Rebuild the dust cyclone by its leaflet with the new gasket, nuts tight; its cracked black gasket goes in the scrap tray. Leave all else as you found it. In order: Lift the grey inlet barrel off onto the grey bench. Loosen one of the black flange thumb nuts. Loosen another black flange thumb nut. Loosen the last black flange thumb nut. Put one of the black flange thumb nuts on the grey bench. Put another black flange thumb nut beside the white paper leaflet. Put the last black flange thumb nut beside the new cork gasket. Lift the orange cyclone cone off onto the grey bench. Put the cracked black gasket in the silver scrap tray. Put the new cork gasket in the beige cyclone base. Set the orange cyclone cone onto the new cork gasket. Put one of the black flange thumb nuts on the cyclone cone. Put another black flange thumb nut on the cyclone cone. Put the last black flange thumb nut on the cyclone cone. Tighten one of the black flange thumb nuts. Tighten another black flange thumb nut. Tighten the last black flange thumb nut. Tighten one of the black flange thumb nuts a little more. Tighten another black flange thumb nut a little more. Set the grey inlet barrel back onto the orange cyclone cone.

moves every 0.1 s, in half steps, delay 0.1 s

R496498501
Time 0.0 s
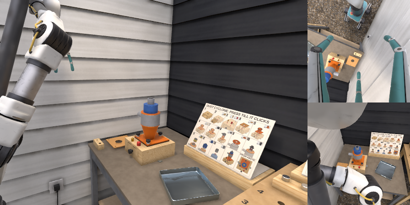C513 R376517489500600500453500588175t500404700i583548700m417548700e412488417

R494494500
R491480498e493484496
R488462495501500498500e483464492
R488442495e474448489
R489430497e471444492
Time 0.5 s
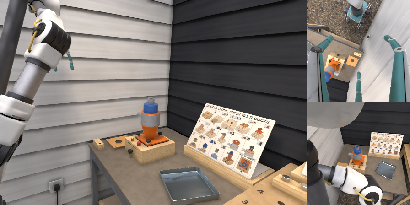C513 R376515489500600500453500588175t500404700i583548700m417548700e411486417

R496432499e475444493
R499438502e477446494
R499444502e481446493
R499444502e482446495
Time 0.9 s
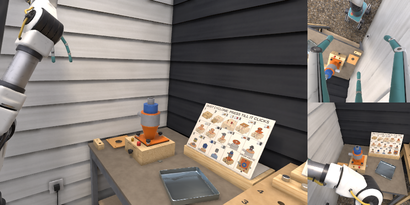C513 R375504488501600501453500588175t500404700i583548700m417548700e406477415

R501446502e484446494
R503448503e486448496
R506458505498500501500e492450494
R506472505e499462496
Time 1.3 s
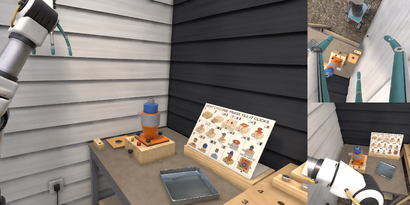C513 R375497489501600501453500588175t500404700i583548700m417548700e403468414

R504486505
R501496504
hold
hold
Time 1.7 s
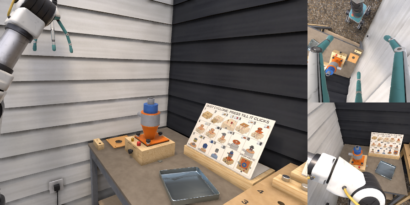C513 R376493489500600500453500588175t500404700i583548700m417548700e403463414

hold
hold
R496498501502498501500
R495500506503496503500
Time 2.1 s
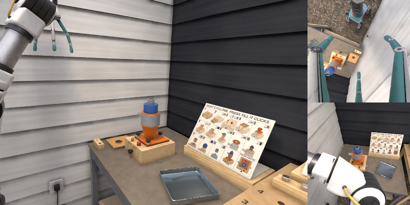C513 R377493489500600500453500588175t500404700i583548700m417548700e403463414

R495502512507490504500e509500493
R495506520512482505500e509498489
R496510530518474505500e513496482
R497512538523466508500e520498476
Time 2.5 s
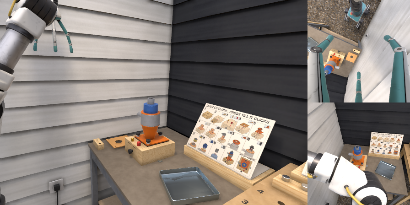C513 R376493491498600503449497586175t500404700i583548700m417548700e404463413

R497514549529458508500e525498472
R500514556536452508500e532498466
R504514563541446507500e534498459
R509512568547440505500e539498453
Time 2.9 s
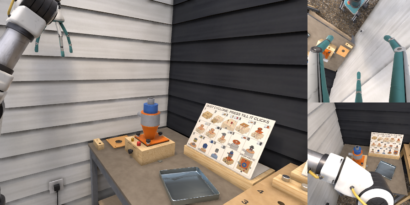C513 R376495499492598516433483572175t500404700i583548700m417548700e407463409

R515510573554436501500e541500449
R521508573562434497500e544500444
R527504573566434491500e547504439
R534498569570434484500e546506437
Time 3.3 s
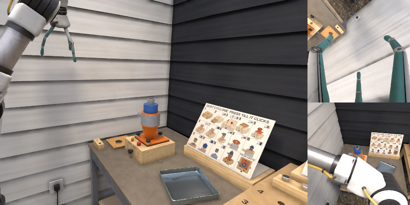C513 R378497511482591537414467539175t500404700i583548700m417548700e412462401

R542494565575438478500e546508435
R548490559578442473500e545510433
R556486550580446467500e545512431
R562482541581454462500e543514432
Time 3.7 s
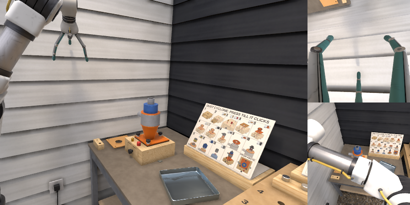C513 R384496523472574561405469494175t500404700i583548700m417548700e419463391

R569480530582460458500e541516432
R572480519579470456500e539516433
R576478509577478455500e536518436
R575478501572486454500e534518438
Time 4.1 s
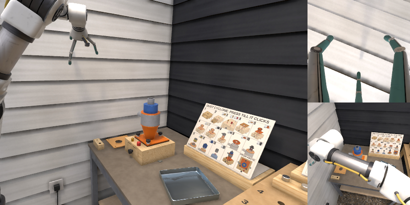C513 R394491530468549581407499464175t500404700i583548700m417548700e425465381

R575480493566492454500e530520444
R571482486560498456500e527520449
R567484481553502460500e524520454
R560484478546504464500e521518458
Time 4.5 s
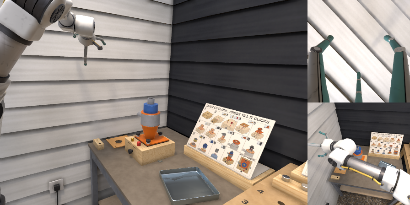C513 R407487530472524593414536465175t500404700i583548700m417548700e430468372

R552486479539506470500e519516465
R543490482532508474500e517514472
R531494485524506481500e514514477
R520494490517506487500e512512484
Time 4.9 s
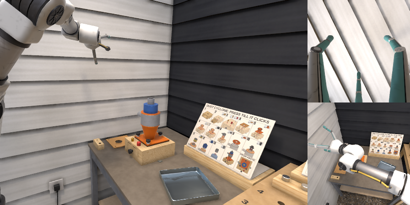C513 R416484527477507597421557477175t500404700i583548700m417548700e432470366

Re509508489
R503496497
hold
hold
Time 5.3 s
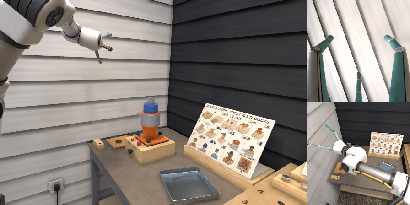C513 R420483525480501598424563484175t500404700i583548700m417548700e433471364

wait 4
R494498502
R492496502
R490496503
hold
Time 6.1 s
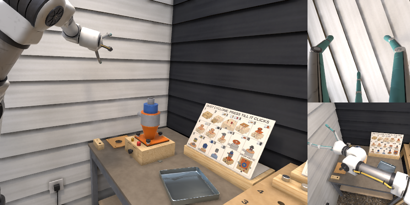C513 R419483525480501598424563484175t500404700i583548700m417548700e433471364

R494498502
hold
hold
R522514512511498503500e543538511
R548528524523496506500e584580524
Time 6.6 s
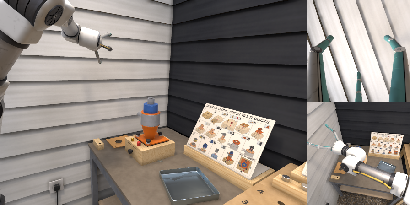C513 R419483526480501598424563484175t500404700i583548700m417548700e432470364

R567542529532490510500e628634532
R569544524537486512500e646678531
R560538506540482516500e644712523
R553532489542480515500e625728516
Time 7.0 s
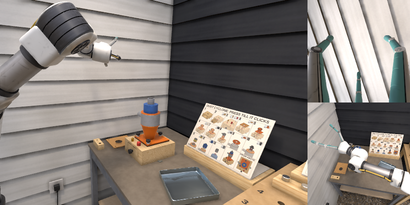C513 R429488529475485596422562489175t500404700i583548700m417548700e447485369

R547530474539476514500e598724507
R541528461536474510500
R532530451531470508500
R525534443524468504500
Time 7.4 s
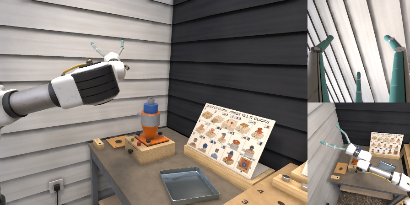C513 R437491525466464587419558492175t500404700i583548700m417548700e464517370

R520540438515464496500
R519546436507464490500
R522548438497466482500e494470485
R527550440489470476500e489454484
